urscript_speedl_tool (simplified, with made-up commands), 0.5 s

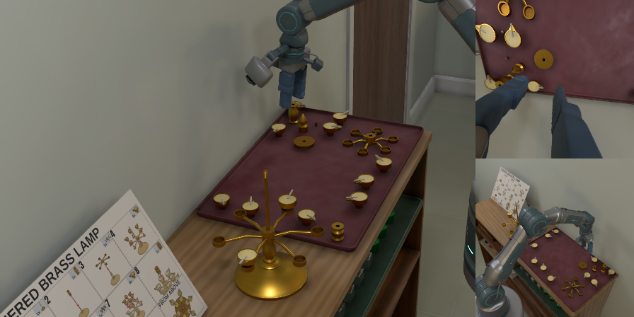R 69 959 1880, -12 99 7, -59 -1 -80, 47. Base. Camera 1961, -3 51 86, 100 6 0

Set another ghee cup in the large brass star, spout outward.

speedl(in_tool([-0.106, -0.214, 0.047, -0.07, -0.05, -0.53]), a=5)
rq_move(123)
set_base([0.000, 0.000, 0.000])
